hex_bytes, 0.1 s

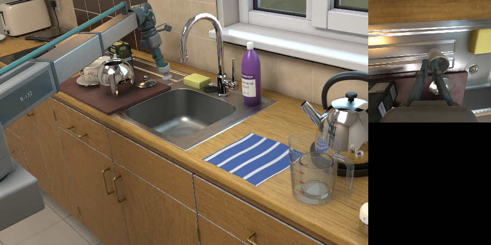R -168 651 1854, 20 98 4, 63 -9 -77, 6. Camera 1615, -5 45 89, 99 10 0

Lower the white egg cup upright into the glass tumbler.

812811795800800800FFF
